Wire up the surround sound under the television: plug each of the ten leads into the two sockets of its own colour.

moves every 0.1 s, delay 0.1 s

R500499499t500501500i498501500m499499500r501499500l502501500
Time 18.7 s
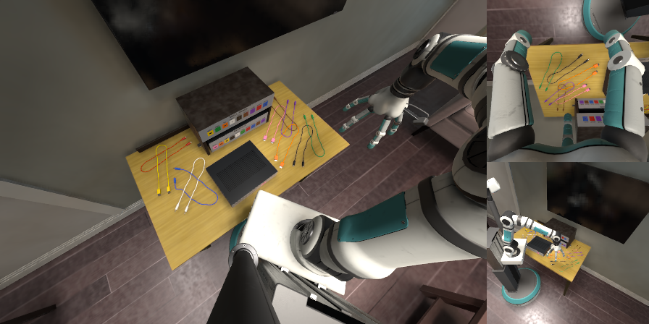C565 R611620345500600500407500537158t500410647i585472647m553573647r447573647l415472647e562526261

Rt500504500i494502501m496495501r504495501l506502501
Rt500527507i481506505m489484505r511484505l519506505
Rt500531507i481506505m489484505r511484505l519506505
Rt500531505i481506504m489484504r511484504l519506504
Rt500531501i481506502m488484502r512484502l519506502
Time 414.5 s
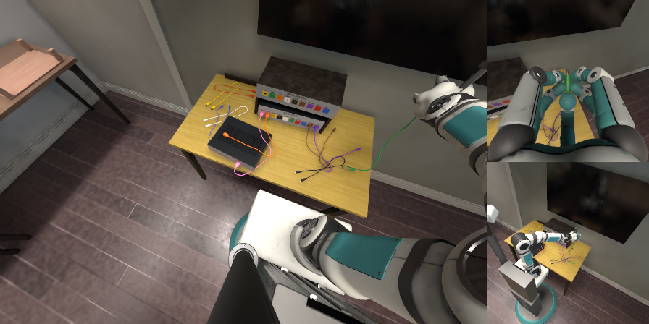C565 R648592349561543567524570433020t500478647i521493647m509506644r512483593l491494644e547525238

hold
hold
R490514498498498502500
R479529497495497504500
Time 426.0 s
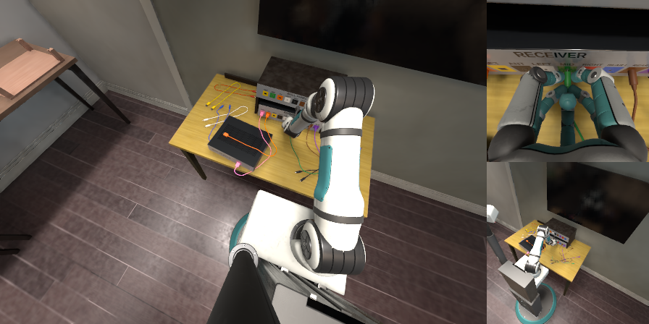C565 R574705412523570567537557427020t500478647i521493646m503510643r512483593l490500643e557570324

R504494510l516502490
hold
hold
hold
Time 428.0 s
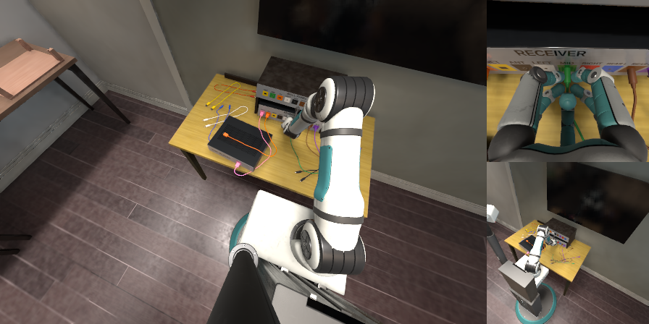C565 R573705411523570568537558428022t500478647i521493646m509510641r512483593l487494642e557570323

Rm501503504l497500503
Rm498500502l500502502
Rm498499502l501502502
hold
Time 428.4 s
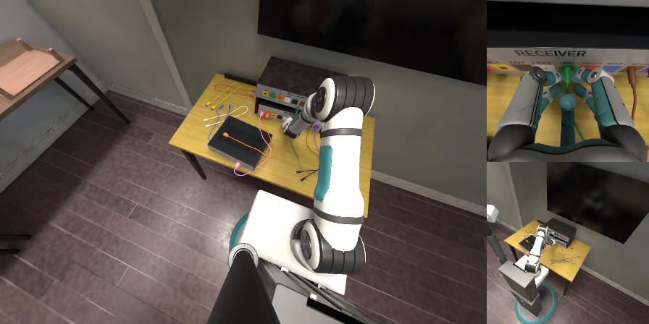C565 R573705411523570568537558428024t500478647i521493646m510513645r512483593l484494645e557570323

hold
hold
R499486489500498499500l501500500
R498475479500494498500
R501477471500486495500
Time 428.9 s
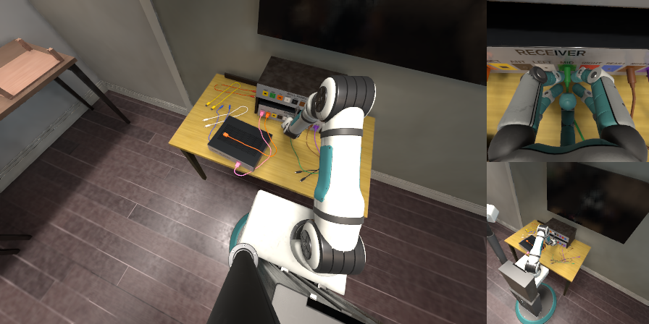C565 R573701408523569569540558429024t500478647i521493646m510513646r512483593l484495646e557564319

R505488466499479492500
R507495468499476493500
R508498471499475496500
R509500473499476497500
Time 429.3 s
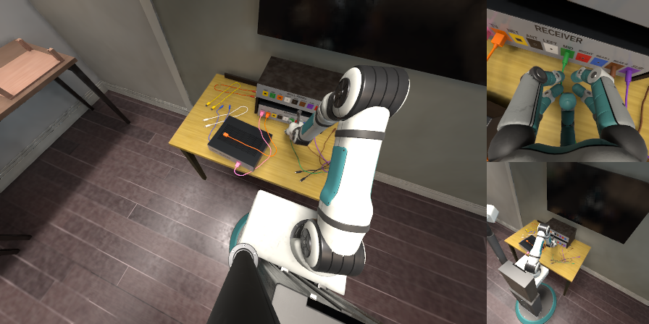C565 R574697395507569572565552445024t500478647i521493646m510513646r512483593l485495646e566558314

R510500473500477498500
R510499473500477500500
R510499473500476501500
R511499473501476501500
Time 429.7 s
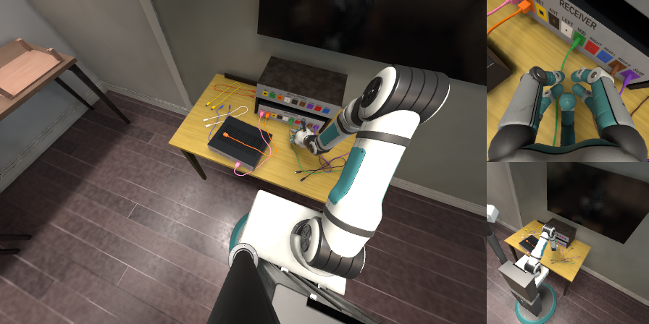C565 R577697384483569571581550470024t500478647i521493646m510513646r512483593l485495646e579557309

R512500472501475501500
R512500471500474501500
R513500470500473500500
R514500469500472500500
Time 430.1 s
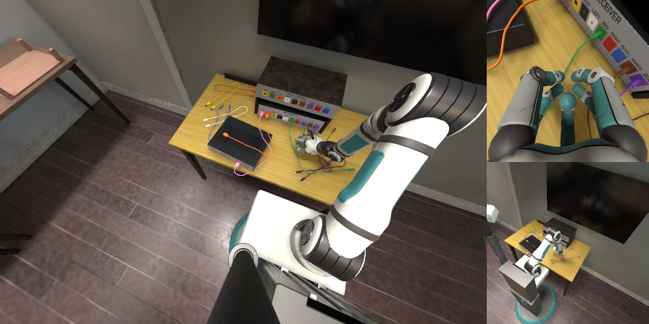C565 R581697371458568560586551503024t500478647i521493646m510513646r512483593l485495646e591558304

R515501468499470501500
R516501468498469501500
R517501469497468500500
R515501470496468499500
